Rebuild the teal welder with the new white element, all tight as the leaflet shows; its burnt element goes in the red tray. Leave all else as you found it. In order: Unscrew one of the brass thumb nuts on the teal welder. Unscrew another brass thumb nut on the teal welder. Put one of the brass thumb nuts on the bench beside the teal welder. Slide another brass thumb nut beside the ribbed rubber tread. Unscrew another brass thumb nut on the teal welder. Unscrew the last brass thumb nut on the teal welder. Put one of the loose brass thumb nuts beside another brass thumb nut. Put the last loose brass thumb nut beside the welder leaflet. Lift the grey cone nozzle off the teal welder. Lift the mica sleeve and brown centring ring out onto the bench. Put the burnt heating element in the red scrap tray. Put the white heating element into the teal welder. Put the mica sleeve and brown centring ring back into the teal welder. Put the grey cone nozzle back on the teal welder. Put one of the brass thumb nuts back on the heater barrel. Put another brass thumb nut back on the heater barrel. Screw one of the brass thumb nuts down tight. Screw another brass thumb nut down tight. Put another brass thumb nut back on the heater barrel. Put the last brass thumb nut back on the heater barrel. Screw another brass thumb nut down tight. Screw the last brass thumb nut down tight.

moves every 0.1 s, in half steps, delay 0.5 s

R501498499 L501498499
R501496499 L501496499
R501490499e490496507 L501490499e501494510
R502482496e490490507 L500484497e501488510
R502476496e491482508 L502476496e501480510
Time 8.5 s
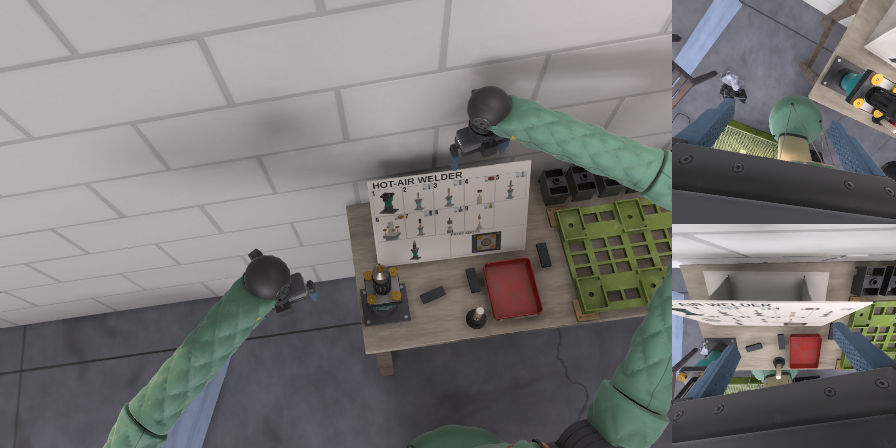C567 R547818414500600500595500532110e656780351 L435817327500600500595499532110e360782228

R503472497e490478510 L503470497e501474513
R501464499e488470508 L501464499e501468513
R501460499e488466508 L501460499e502464511
R501454499e488462508 L501454499e502460511
R501448499e488460508 L501448499e502458511
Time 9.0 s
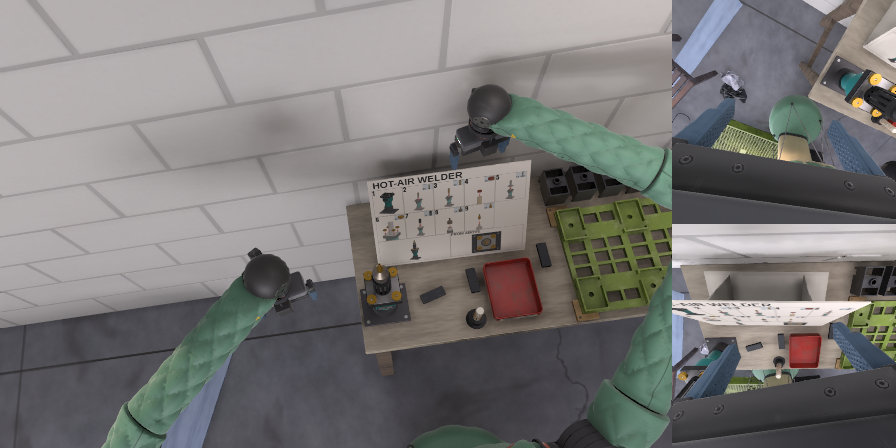C567 R547816414500600500595500532110e656779351 L435815327501600500595499532110e360780228

R500446497e488458508 L501448499e502456511
R502448496e488458508 L502448496e502456511
R503452497e488460508 L502452496e502458511
R501456499e488462508 L501456499e502460511
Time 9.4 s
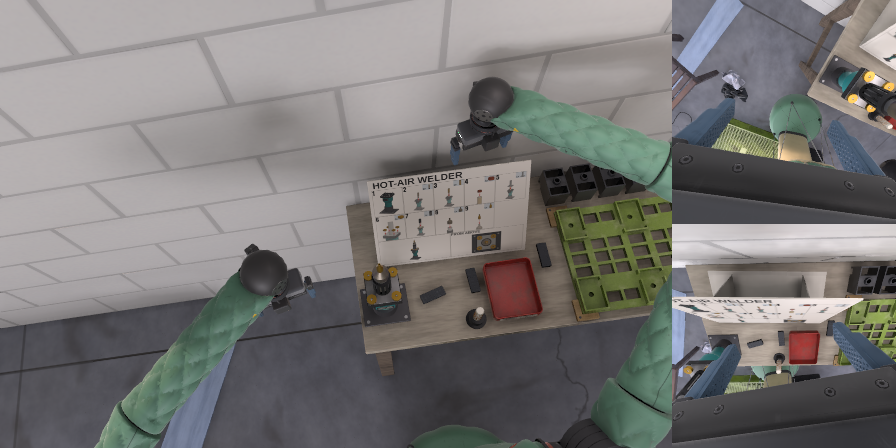C567 R547809414500600500595500532110e656772351 L435808327501600500595499532110e360773228

R501458499e488464508 L501458499e502460511
R501458499e488464508 L501458499e501460513
R501458499e488464508 L503458497e501460513
R500456497e488462508 L503454497e501460513
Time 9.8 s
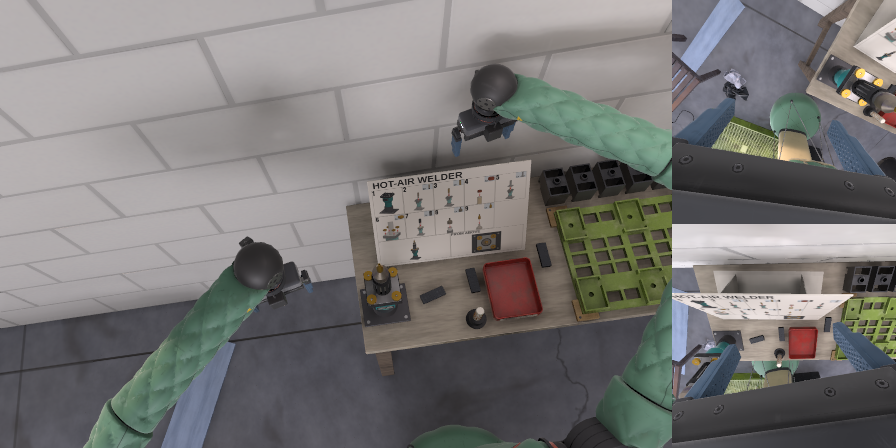C567 R547799414500600500595500532110e656763351 L435798327501600500595499532110e360764228

R502456496e488462508 L501456499e501460513
R502454496e488462508 L500454497e502458511
R503456497e488462508 L500456497e502460511
R501456499e487462509 L503456497e501460513
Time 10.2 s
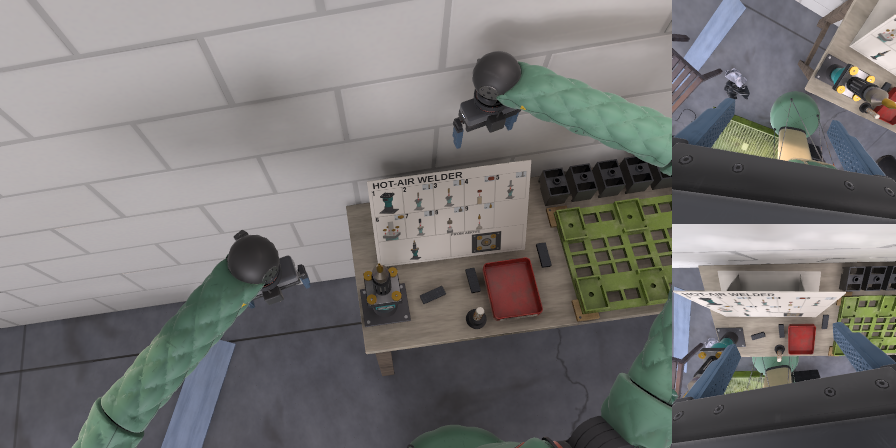C567 R547790414500600500595500532110e656754350 L435789327501600500595499532110e360755228

R501458499e487462509 L503458497e501460513
R501458499e487464509 L501458499e501460513
R503454497e488462508 L501454499e502458511
R502454496e488462508 L503454497e502458511
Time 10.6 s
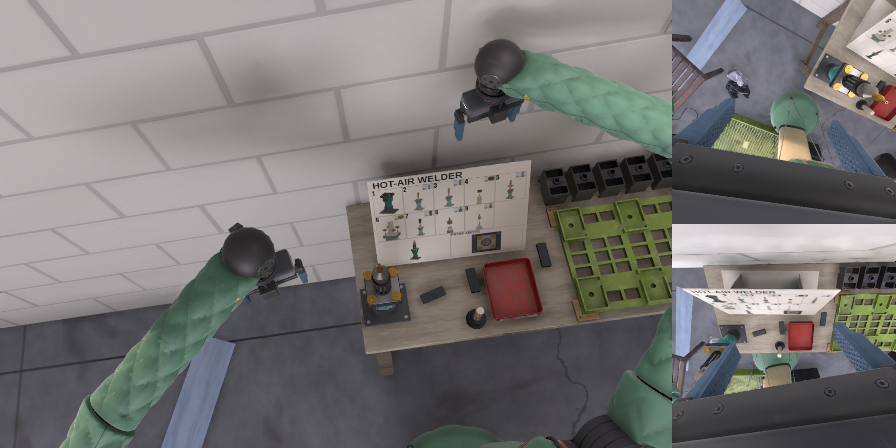C567 R547781414500600500595500532110e656745350 L435780327501600500595499532110e360746228

R502454496e487462509 L502454496e501460513
R501458499e487462509 L500458497e501460513
R501454499e487460509 L501454499e501458513
R501454499e487460509 L501454499e502456514
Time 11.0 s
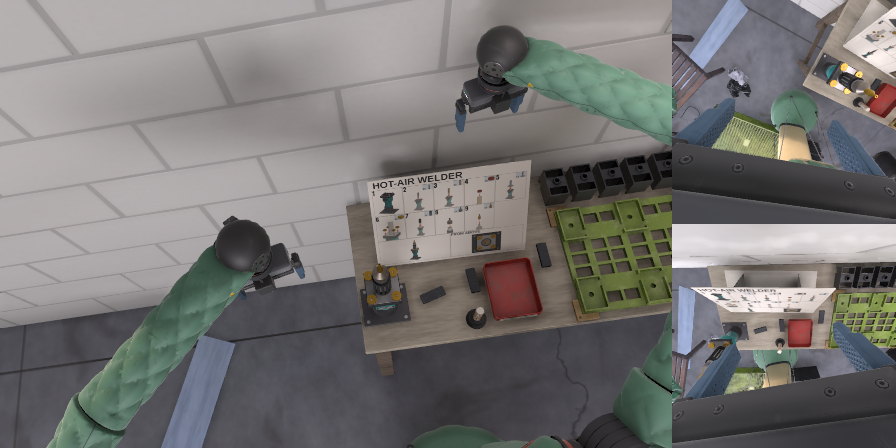C567 R547772414500600500595500532110e656736350 L435771327501600500595499532110e360737228

R503454497e487460509 L503454497e501458513
R502452496e487458509 L503452497e502456511
R502454496e487460509 L503454497e502458511
R501454499e487462509 L500454497e501460513
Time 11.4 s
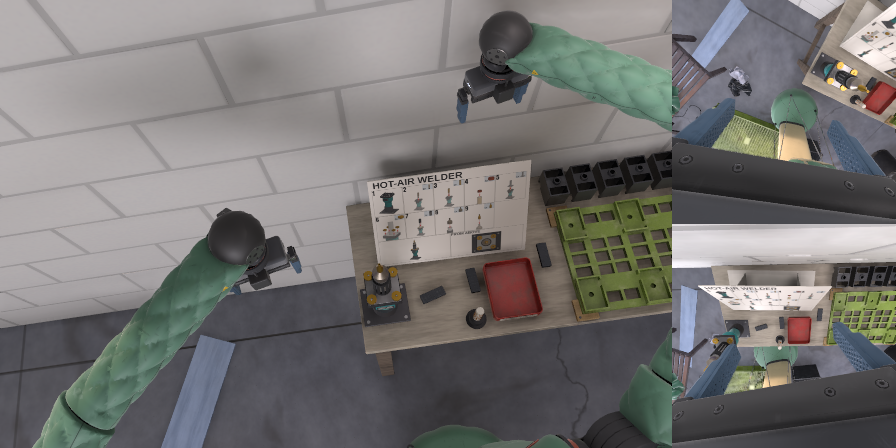C567 R547763414500600500595500532110e656727350 L435762327501600500595499532110e360728228

R501454499e487460509 L500454497e501458513
R500454497e487460509 L501454499e501456513
R502452496e487458509 L503452497e502456514
R503454497e487460509 L503454497e502458514
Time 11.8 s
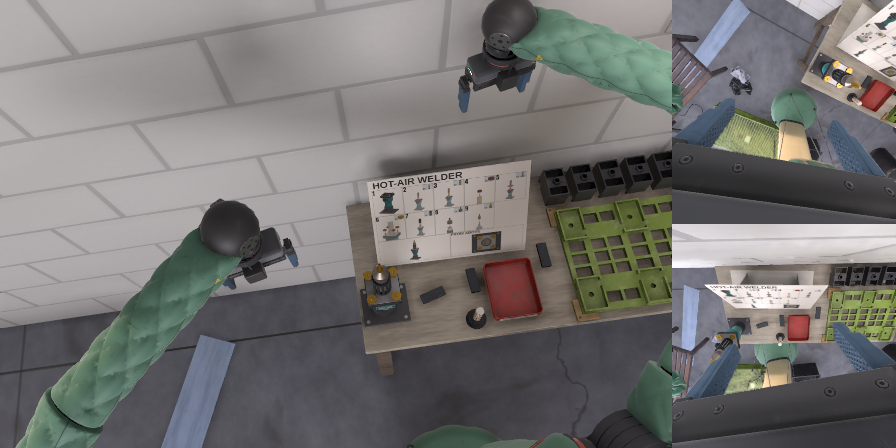C567 R547754414500600500595500532110e656717350 L435753327501600500595499532110e360719228

R503454497e487460509 L503454497e504458513
R503454497e486462508 L503454497e504458513
R501458499e485464511 L500458497e502462514
R501456499e485462511 L500456497e501460513
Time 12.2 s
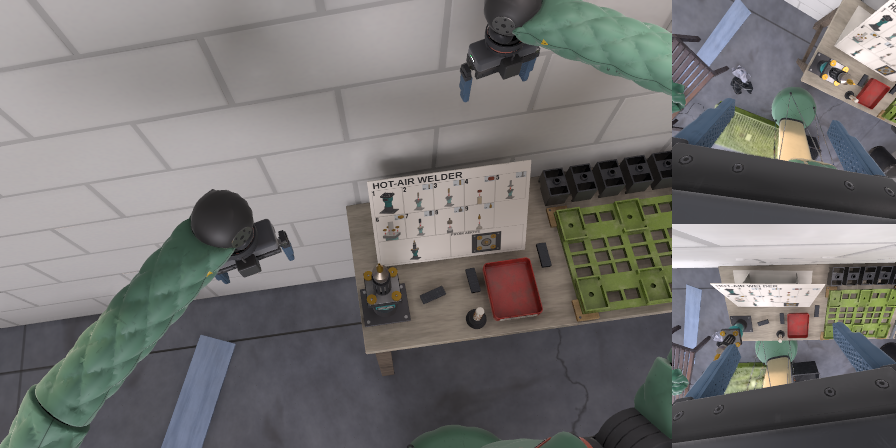C567 R547744414500600500595500532110e656708350 L435743327501600500595499532110e360709228

R500458497e485462511 L503458497e502460514
R502454496e487460509 L503454497e502458514
R502458496e487462509 L503456497e502458514
R503460497e487464509 L502460496e501460513
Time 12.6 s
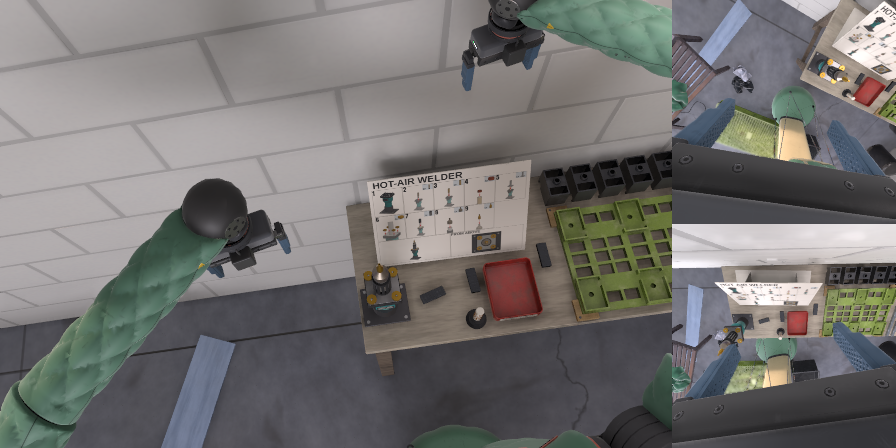C567 R547735414500600500595500532110e656699350 L435734327501600500595499532110e360700228

R503466497e487466509 L502466496e501462513
R503472497e485472511 L501472499e501470513
R500478497e485482511 L501480499e501480516
R500486497e485492511 L501486499e502490514
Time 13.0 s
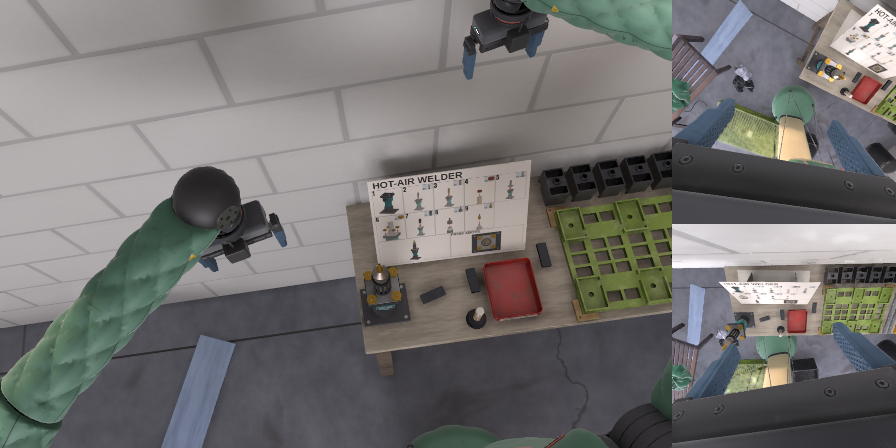C567 R547726414500600500595500532110e656690350 L435725327501600500595499532110e360691228

R501490499
hold
hold
R502496496
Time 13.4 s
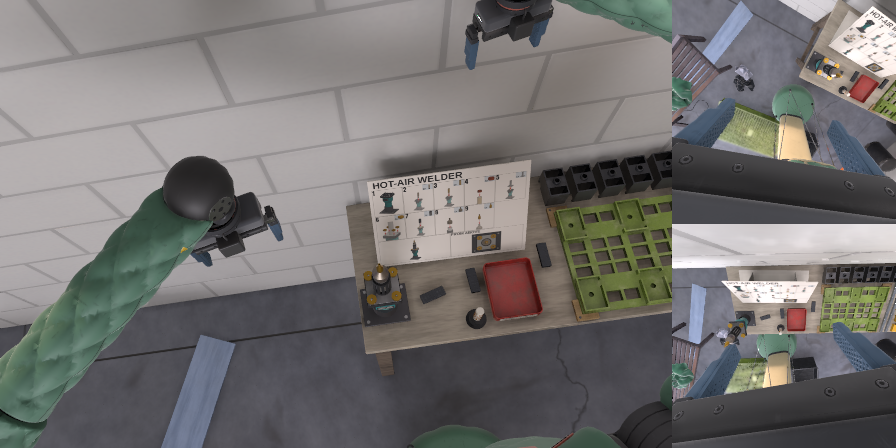C567 R547719414500600500595500532110e656682350 L435718327501600500595499532110e359683228

hold
hold
L503498497
L507500499500500497500
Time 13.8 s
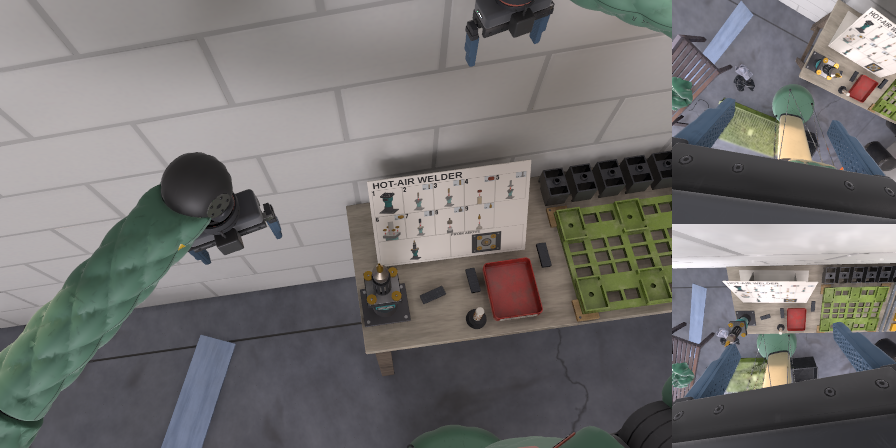C567 R547718414500600500595500532110e656681350 L435717327501600500595499532110e359682228

L513502502500502494500
L518506505502502490500
L527510508502502487500
L532512511502502485500e501506524
L536512513502502482500e501506524
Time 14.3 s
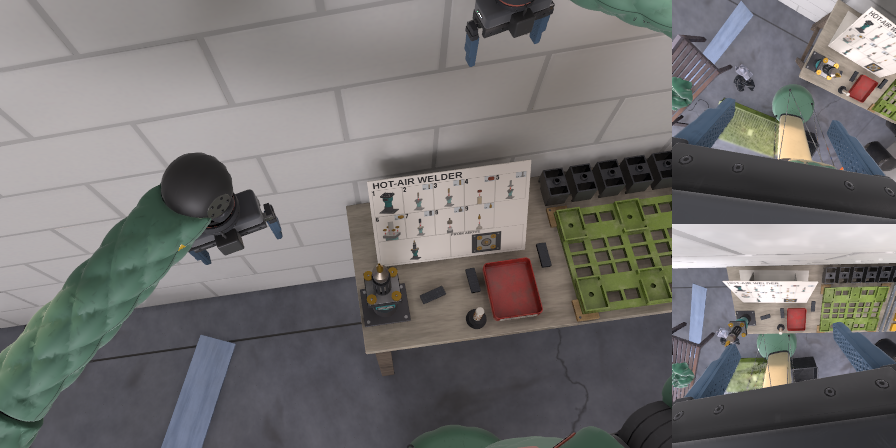C567 R547718414500600500595500532110e656681350 L435717327501600500595499532110e359682228

L542514513502502479500e499512525
L549516515504502475500e500518530
L556514519504502472500e499520531
L557514520504500469500e499522534
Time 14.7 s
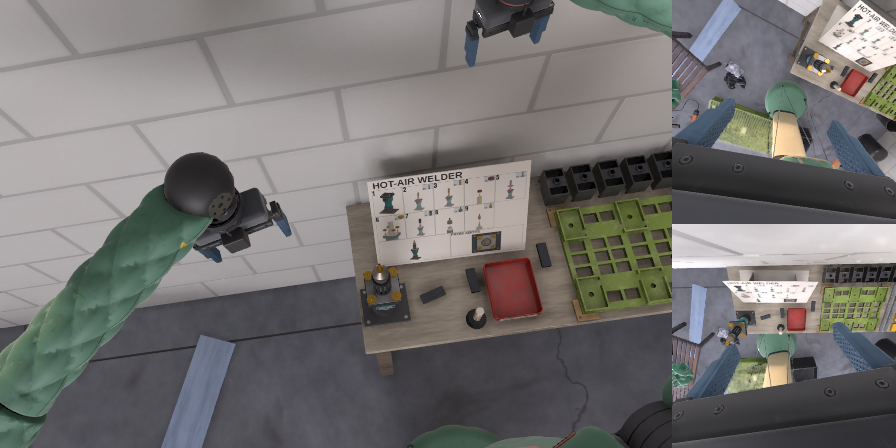C567 R547718414500600500595500532110e656681350 L440719329508600501595492531110e359684229

L561512525503498465500e497526535
L564510525503496462500e497528535
L566508526503496462500e496532537
L565504529503494459500e496534537
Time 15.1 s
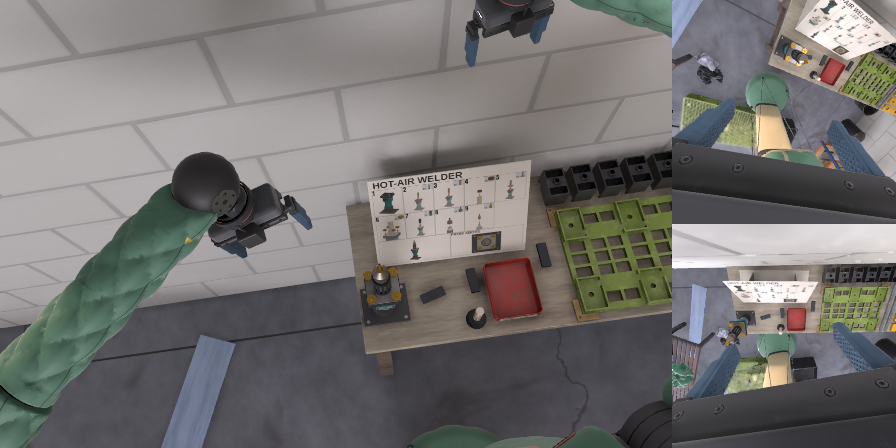C567 R547718414500600500595500532110e656680350 L449723333525597502592476529110e359686232

L568502532503490456500e497538538
L567496536503486453500e496542537
L561492542503484453500e497544538
L555490547502482452500e497546538
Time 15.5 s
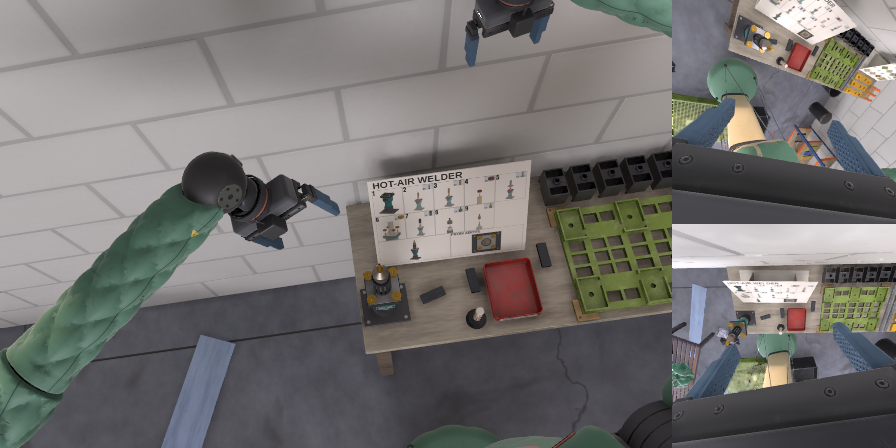C567 R547718414500600500595500532110e656680350 L462726338548587504583453530110e358690236

L548488551499478452500e497550538
L539488557498474450500e497554538
L529490560496470452500e497554535
L519492567495466453500e497558535
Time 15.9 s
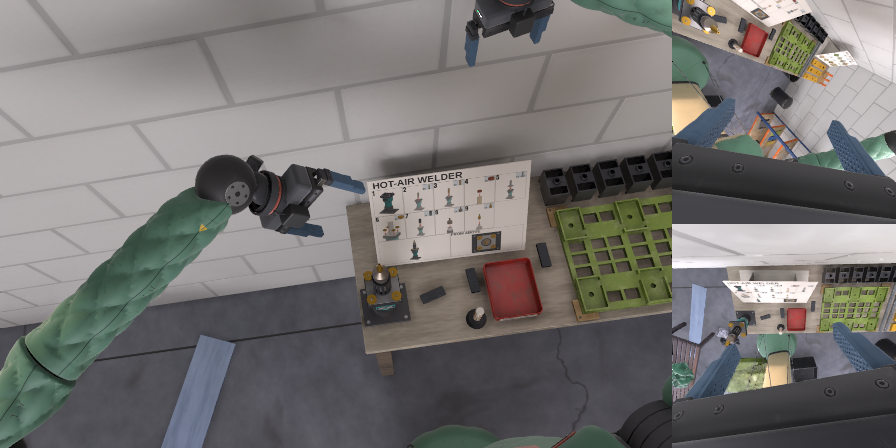C567 R547718414500600500595500532110e656680350 L476726346572568510562429535110e357697242

L507498572493462454500e497560532
L494506576490458454500e500568535
L482516577486456458500e500570533
L469528578483454461500e502570531
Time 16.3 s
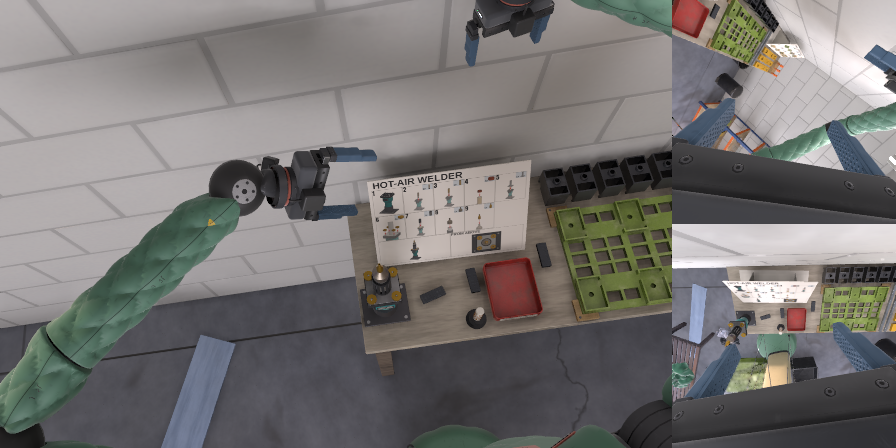C567 R547718414500600500595500532110e656680350 L485725358589540523527414544110e356705247

L459538576479452462500e503570530
L448538570473448462500e503562524
L441532560467450462500e504548519
L440526547462452462500e502526511
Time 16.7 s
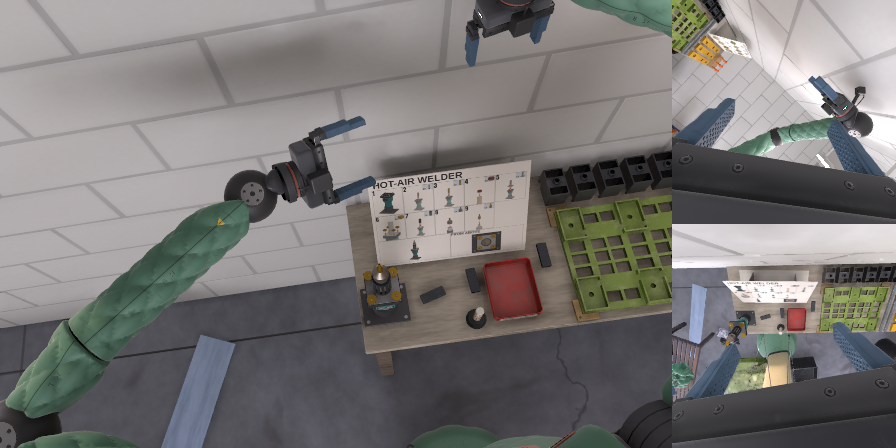C567 R547718414500600500595500532110e656680350 L486726374588514546486416552110e355716252

L448518532462460465500e503510509
L460518521457468466500e505508514
L472526517452472460500e506500519
L491542514444474451500e513496532
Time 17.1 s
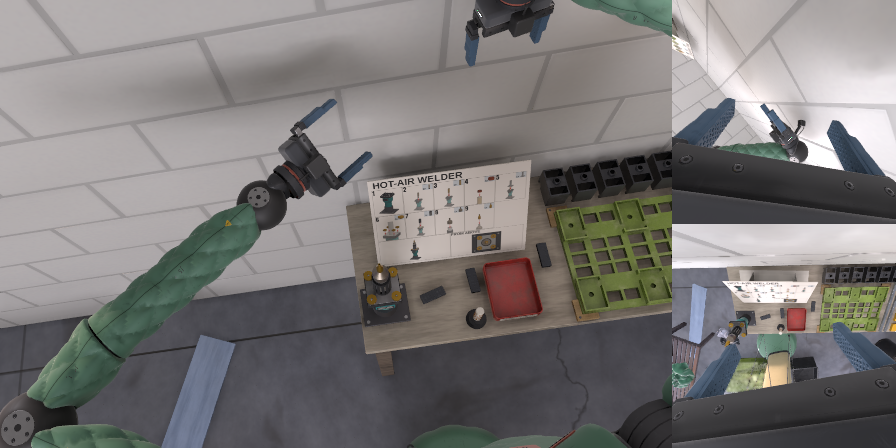C567 R547718414500600500595500532110e656680350 L477733390570503572447434554110e355727256

L509554513440478444500e518492540
L521556513436478437500e522486548
L521566511434474435500e522492548
L515566505434470441500
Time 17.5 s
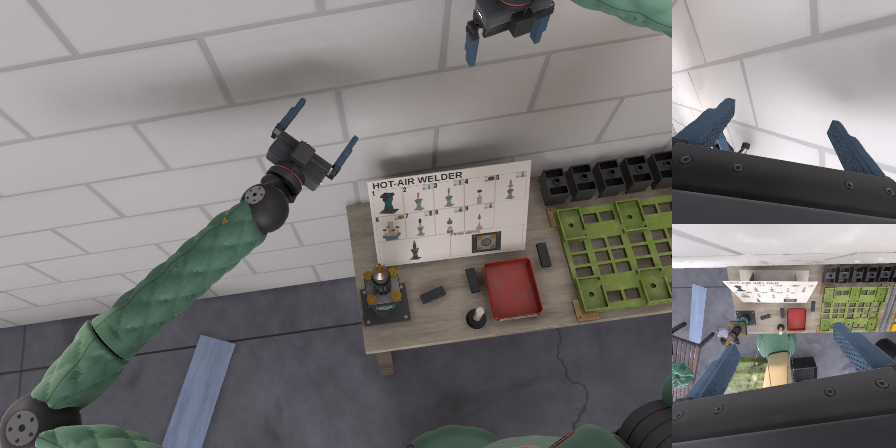C567 R547717414500600500595500532110e656681350 L466739398549512586419470551110e355730256

L510572496435468448500
L505578490434466455500
L499578482436468467500
L497578470439472478500
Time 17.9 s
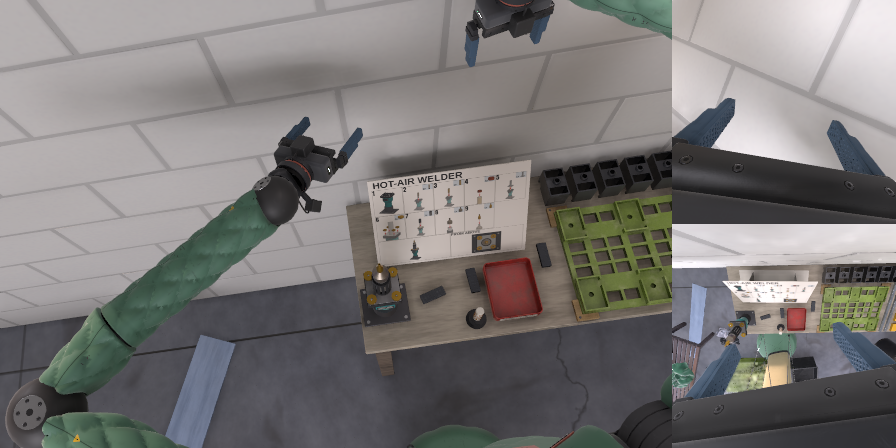C567 R547718414500600500595500532110e656681350 L468751401544532584411529536110e357729261

L494576459441476487500e516514532
L495572447441480495500e516520532
L497566438442486499500e513514526
L500556432446490501500e513514526
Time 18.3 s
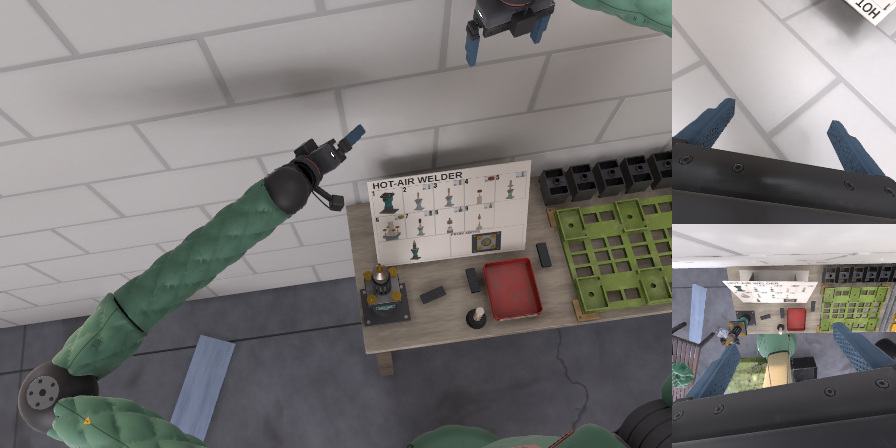C567 R547718414500600500595500532110e656681350 L470768401541555573426567491110e361730268

L502540432449494501500e513514523
L502532432452496501500e513514526
L504532431455498501500
L505514435459500500500
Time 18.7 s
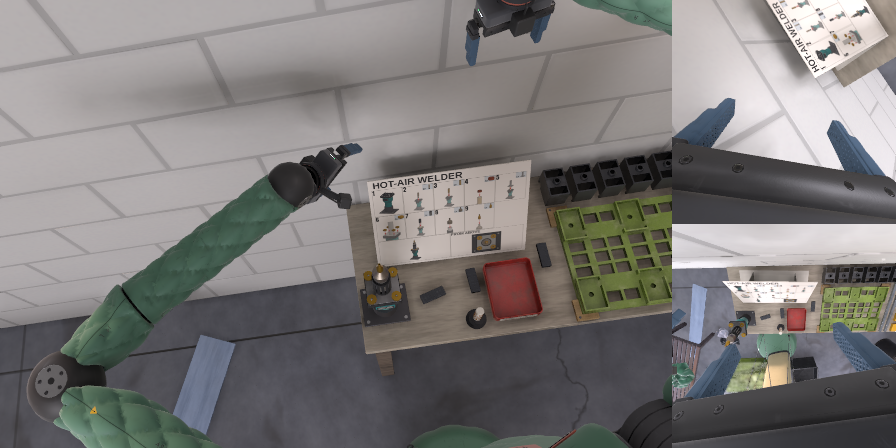C567 R547718414500600500595500532110e657680350 L469784392535579550437559450110e363731272

L505514438462502500500
L505504444465502500500
L505502449467502500500
L503500456473502500500
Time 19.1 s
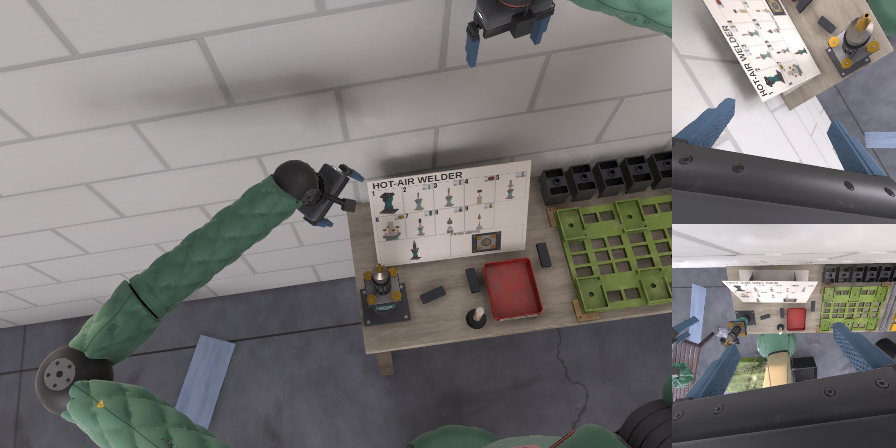C567 R547718414500600500595500532110e657681350 L469793378533592519440536429110e364733275

L503496462477504499500
L503494468482504498500
L502494473486502499500
L501496477489502500500e509516513
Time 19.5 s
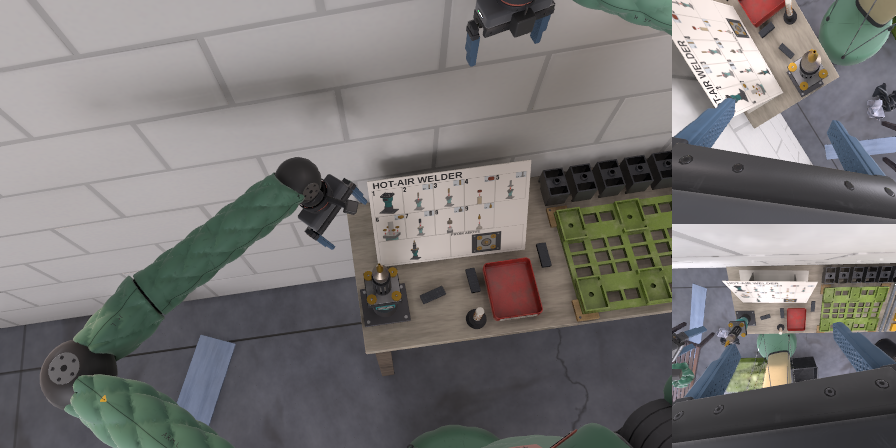C567 R547718414500600500595500532110e657680350 L470796365533594493439516422110e365734277

L499496484492502500500e507516513
hold
hold
hold
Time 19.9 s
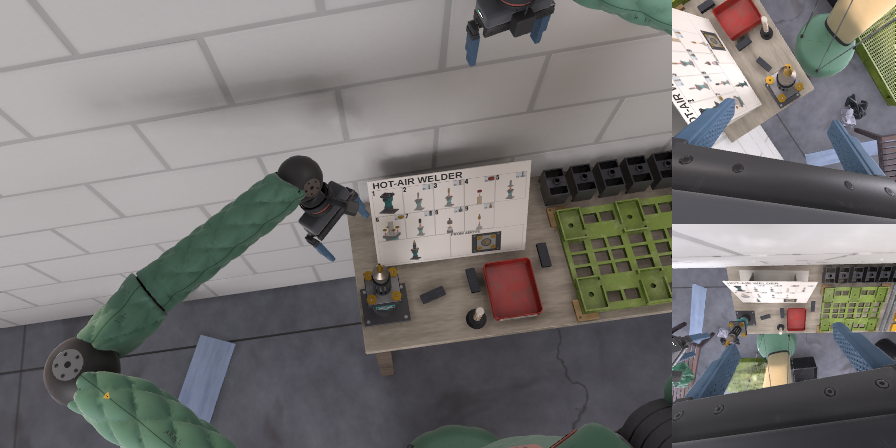C567 R547718414500600500595500532110e657679350 L471796358533592478438504422110e366734278

hold
hold
hold
hold
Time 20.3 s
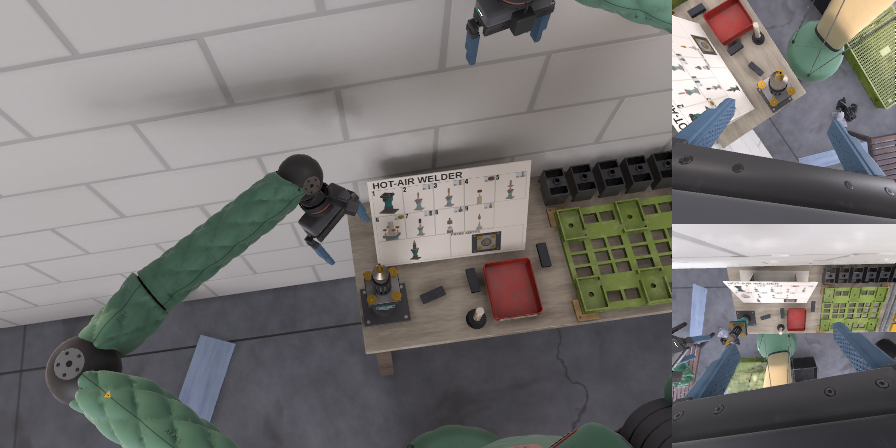C567 R547718414500600500595500532110e657679350 L471795356533590473437500422110e366735279

L500494494
L499494493
hold
hold
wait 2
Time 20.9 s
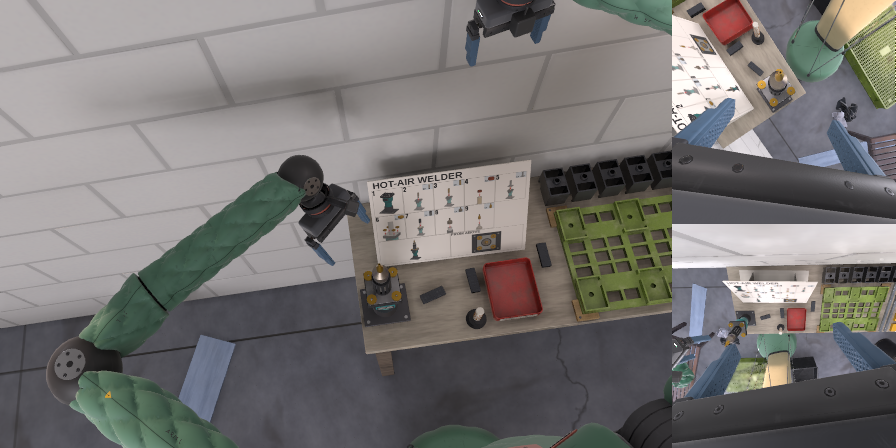C567 R547718414500600500595500532110e657679350 L471796356533591473437500422110e366736279

R497498494
R490502490498502504500
R482508487497506508500
R475512485495508513500
R467514479492510515500e487514515
R459518473491512519500e487516515
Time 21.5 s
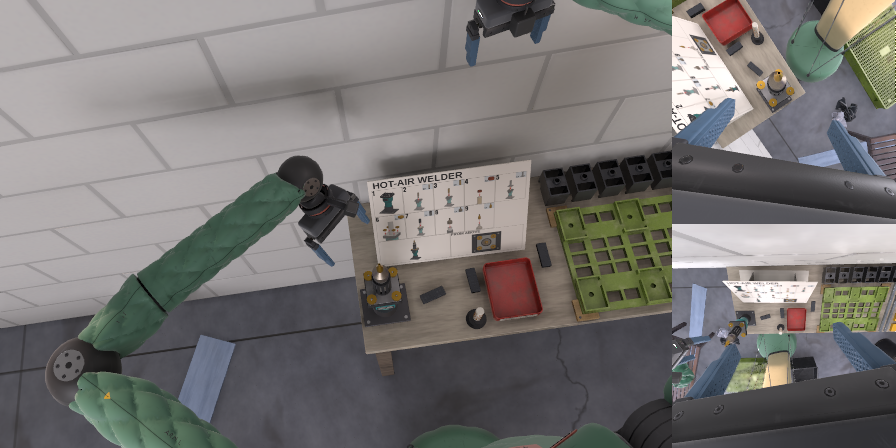C567 R547718414500600500595500532110e657679350 L471795356533591473437500422110e366736278

R452518469488516522500e488520517
R446520463483518526500e489526518
R442516458481522529500e492528518
R438516454476526530500e494534520
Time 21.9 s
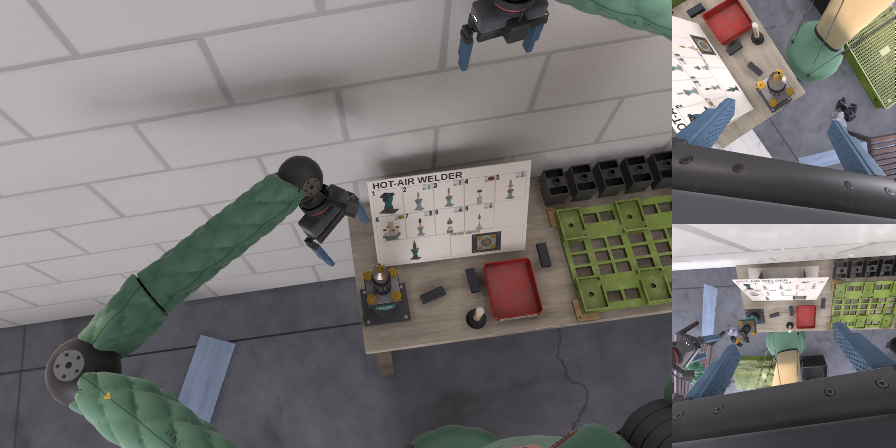C567 R543720412493600497596508528110e657681351 L471795356533591473437500422110e366736278

R433512448472530532500e494536520
R430508445465532533500e494538520
R428502444461534534500e496542520
R430492445456538532500e498542518
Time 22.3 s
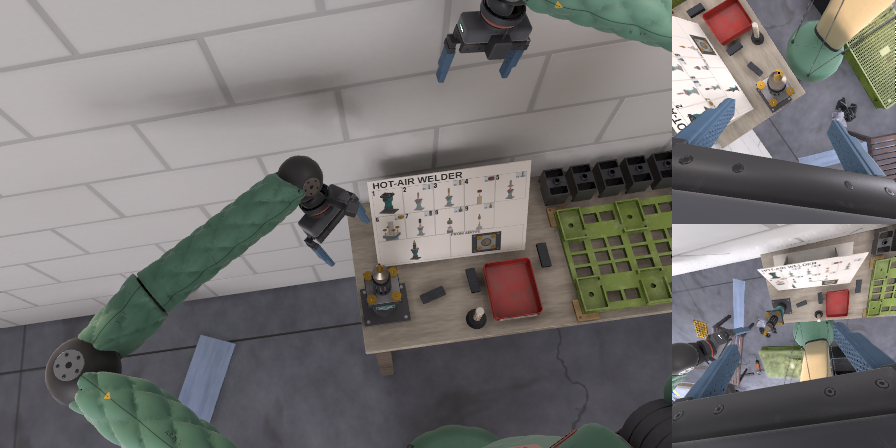C567 R532725405475596489596526514110e658684352 L471795356533591473437500422110e366736278

R433486445448540532500e498544518
R435480448441544530500
R441474454435546530500
R446470460430546527500
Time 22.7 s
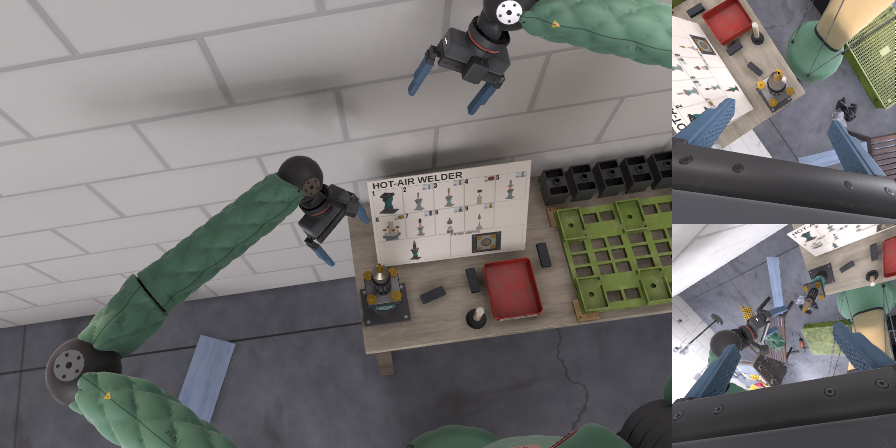C567 R518728395451584477587547485110e660690354 L471795356533591473437500422110e366736278

R454470471425546526500
R460468480418546524500
R469472490414546522500
R479478501410546518500
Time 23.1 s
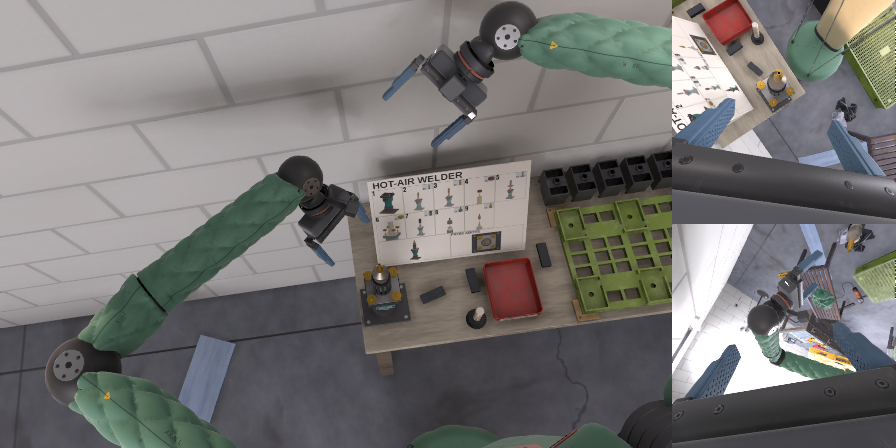C567 R503725385426559469564549441110e662698355 L471795356533591473437500422110e366735278

R484486509403546516500
R490498515402544515500
R494516522398542513500
R498530527396542512500
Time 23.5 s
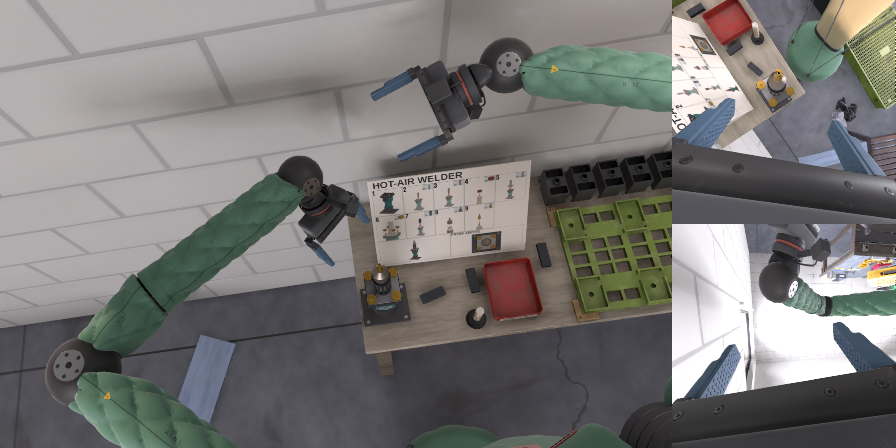C567 R494720380407527473531513406110e665707356 L471795356533591473437500422110e366736278

R502546526394542509500
R508558523395540508500e495552510
R514572517398542508500e493552510
R521584511399542506500e496548507
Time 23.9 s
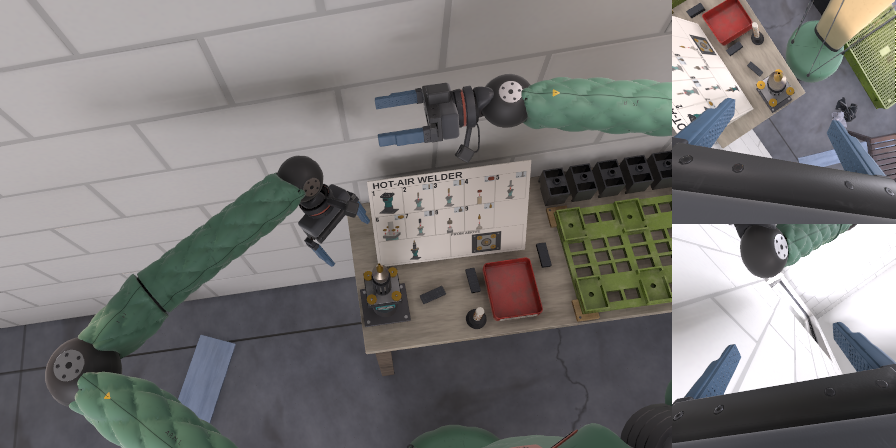C567 R491718383400503496501447415110e669715356 L471795355533591473437500422110e366736278

R528590501404542505500e498540504
R533598491409544502500e496536504
R537602482412544500500e496538504
R541602473418544497500e493536504
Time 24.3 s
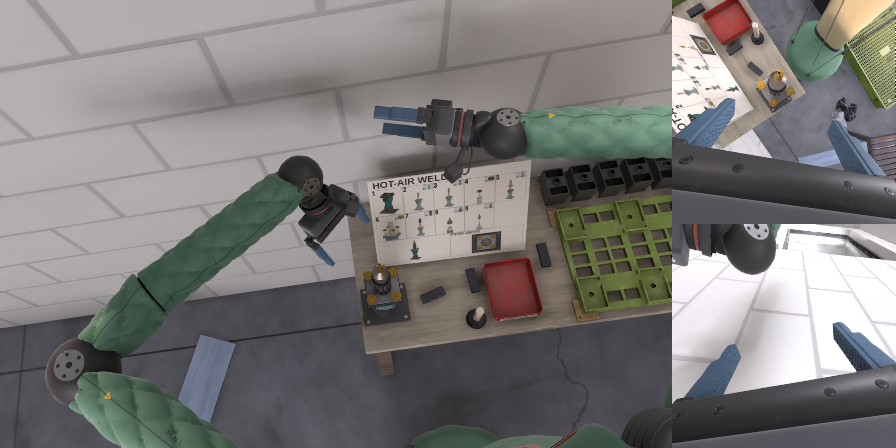C567 R492730389403505525490403480110e670725357 L471795356533591473437500422110e366736278

R545598466424544494500
R548596458430542492500
R550590451437540491500
R550582445444538489500
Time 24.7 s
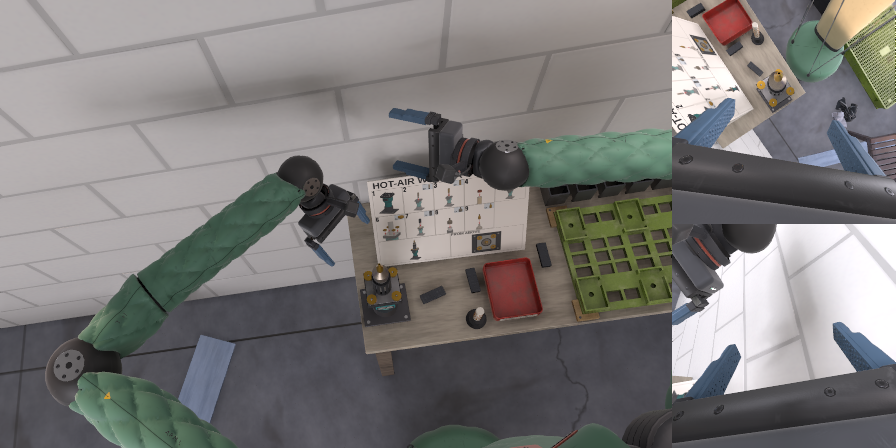C567 R498750389414526544499413550110e671734356 L471795355533591473437500422110e366736278

R549574444448538488500e499530501
R547564442452534487500e496528501
R546554446459532486500e491524503
R543546449465528486500e496522501
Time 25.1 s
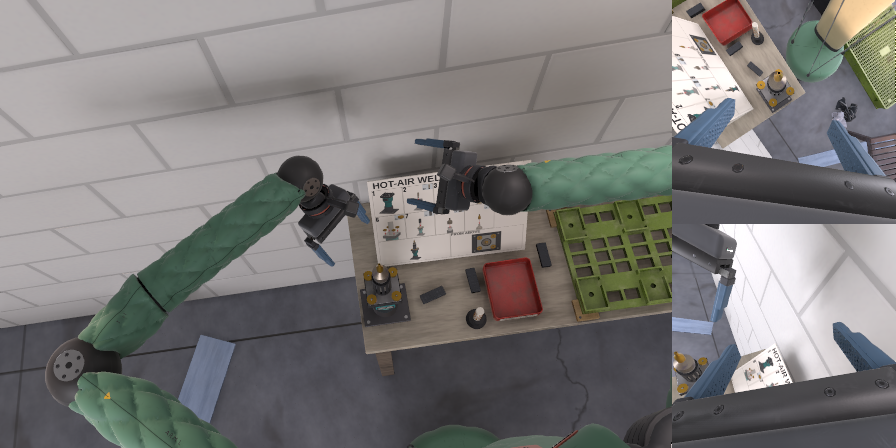C567 R509772382430554547520452586110e673741356 L471795356533591473437500422110e366735278

R540538452471524486500
R534530457476520486500
R528524463481518488500
R524518470485514490500
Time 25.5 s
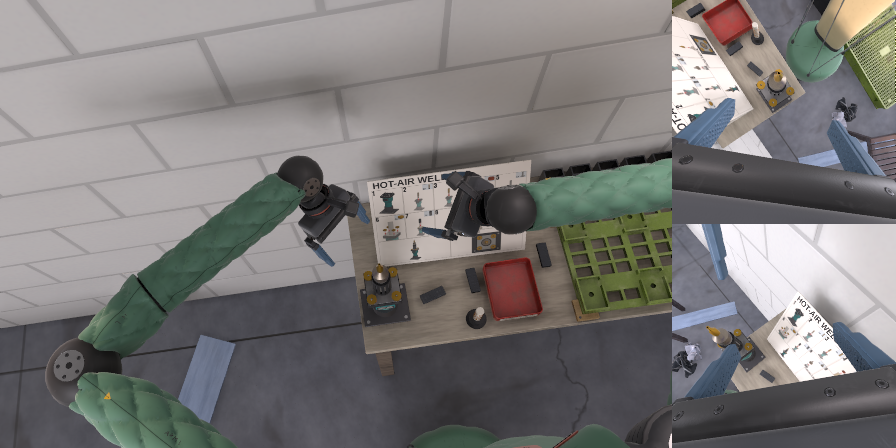C567 R519788371447575539542483589110e674747354 L471795356533591473437500422110e366736278

R519512477489510494500e494512500
R512506483493508496500e499514501
R505502490
R500498494
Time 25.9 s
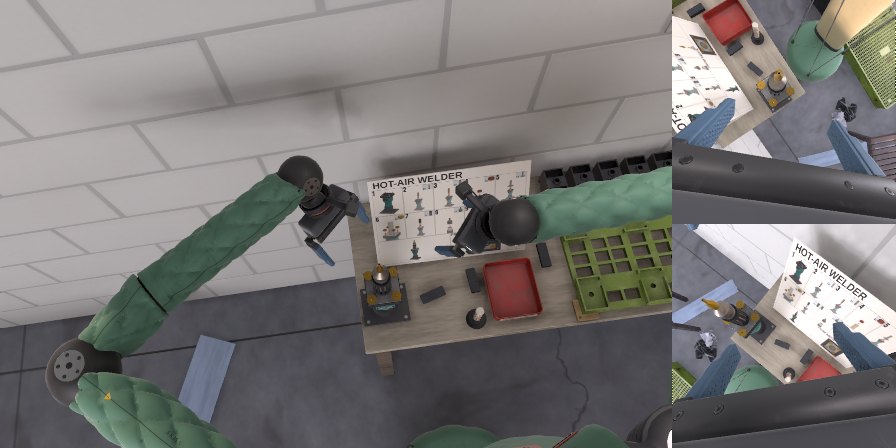C567 R528796361461587530556497583110e674749354 L471795356533591473437500422110e366736278

hold
hold
hold
hold
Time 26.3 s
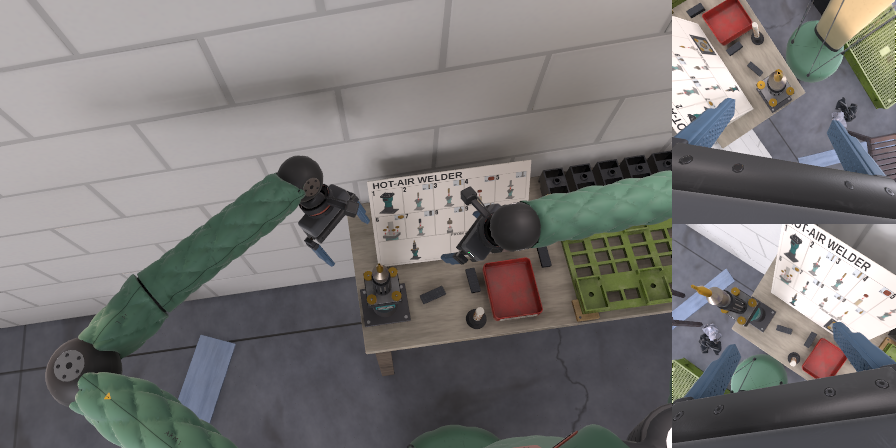C567 R531799357467590526562500578110e675751353 L471795356533591473437500422110e366736278

hold
R499496496
R497494494
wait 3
R492512488500500500491 L501516499500500500489
R482530478500500500473 L501540501500500500467
R466550466 L501568504500504500500
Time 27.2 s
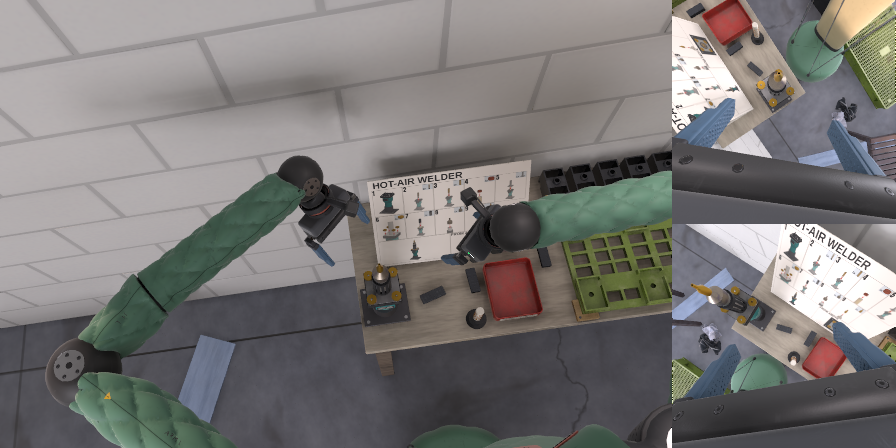C567 R531799357467591526562500578110e674751354 L471795356533591473437500422110e366736278

R455564457500500500475 L501588507500512500470e519546526
R448572453500504500500 L500598508500524500500e528544539
R448574453500512500481 L500600506501534501478e532544544
R449576454500520500500 L498600504503538500500e534558539
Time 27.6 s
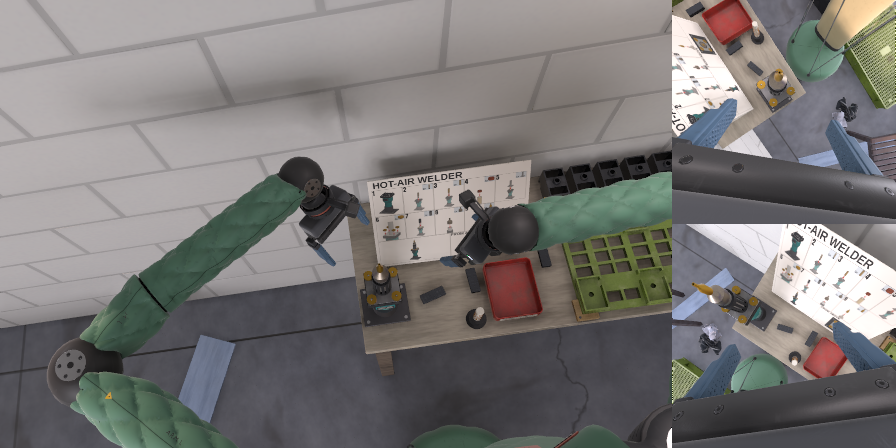C567 R530800355467591526562500578100e674752354 L471798356533591473437500423095e366736279

R449572457500528500488 L498596504503540500500e535554538
R450576461500534500500 L499600501501532501500e537548540
R450580464500536500500 L501596499501524501500e534550534
R450578470500532500500 L503574500e526544522
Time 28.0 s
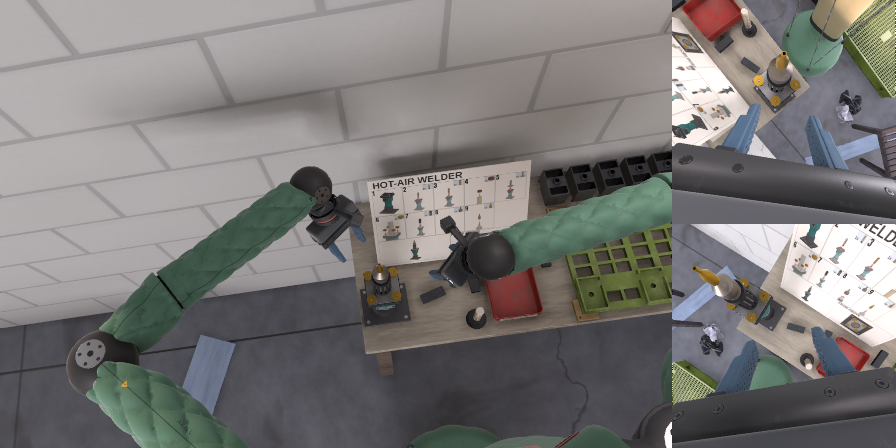C567 R520815347467591527564500577053e662761359 L471817358529590469428500431044e369744283

R453576478501528499500 L504550499e519532515
R462566486501520499500 L501526499500500500500
R475544493500512500500
R490520498 L503498497
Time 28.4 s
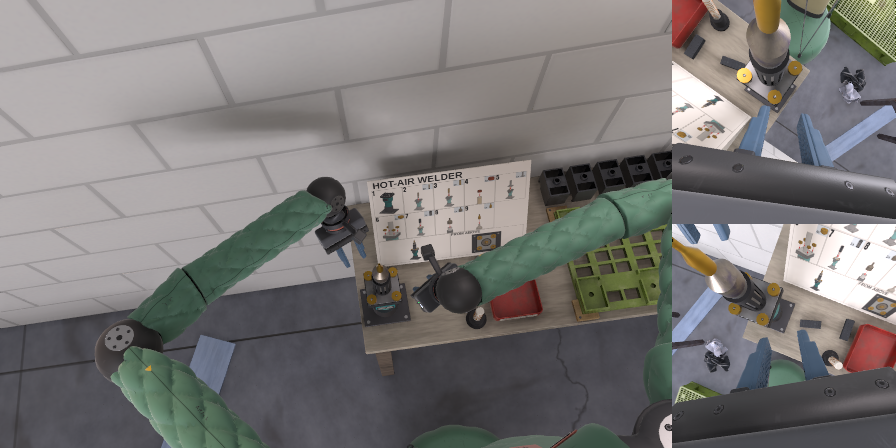C567 R509832339474591533579501561032e644778364 L471839359520591463412500452034e376754290

hold
hold
R501496499
hold
